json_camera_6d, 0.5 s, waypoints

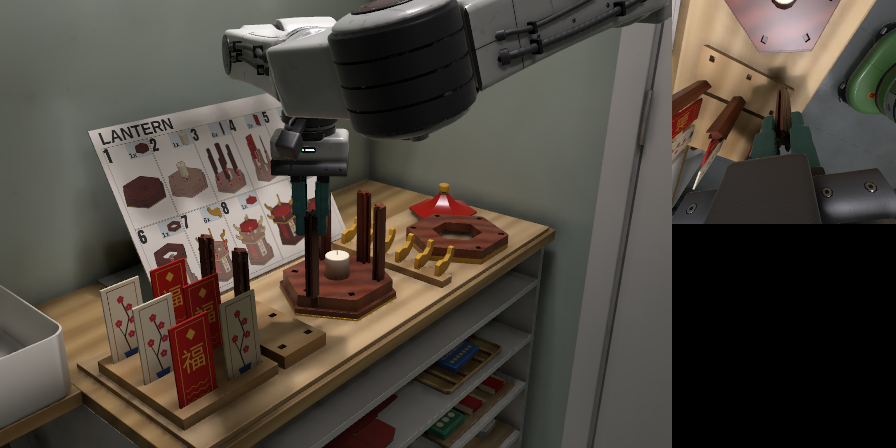R -32 0 914, 0 93 38, 100 2 -5, 17. Base. Camera 527, -1 -93 -38
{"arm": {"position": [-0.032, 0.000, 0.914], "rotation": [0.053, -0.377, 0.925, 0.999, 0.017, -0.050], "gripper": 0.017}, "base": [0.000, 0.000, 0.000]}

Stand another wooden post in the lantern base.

{"arm": {"position": [0.006, -0.019, 0.959], "rotation": [0.765, -0.250, 0.593, 0.643, 0.290, -0.708], "gripper": 0.000}, "base": [0.000, 0.000, 0.000]}
